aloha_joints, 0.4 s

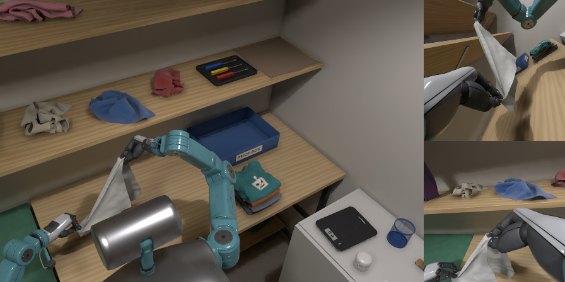R joints 94 35 -30 119 71 -99 97, 476 -101 426, 15 73 -66, 98 -20 0, 0, tips 15 44 123, 22 51 126, 4 45 125. L joints 44 46 -25 126 79 -52 -9, 476 101 197, 28 -49 -82, -41 72 -57, 0, tips 12 -45 123, 22 -49 125, 3 -46 124. Torso joints 263. Base. Camera -441 179 1311, 63 -43 -65, -54 -84 4
[0.762, 0.809, -0.435, 2.193, 1.373, -0.909, -0.163, 0.00, 0.012, -0.045, 0.123, 0.022, -0.049, 0.125, 0.003, -0.046, 0.124, 1.634, 0.606, -0.522, 2.076, 1.238, -1.735, 1.698, 0.00, 0.015, 0.044, 0.123, 0.022, 0.051, 0.126, 0.004, 0.045, 0.125, 0.263, 0.000, 0.000, 0.000]

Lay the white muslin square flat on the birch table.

[0.761, 0.812, -0.433, 2.193, 1.377, -0.909, -0.165, 0.47, 0.015, -0.014, 0.125, 0.022, -0.081, 0.126, 0.003, -0.077, 0.126, 1.635, 0.606, -0.521, 2.075, 1.239, -1.736, 1.698, 0.00, 0.020, 0.075, 0.106, 0.018, 0.025, 0.112, 0.005, 0.035, 0.118, 0.263, 0.000, 0.000, 0.000]
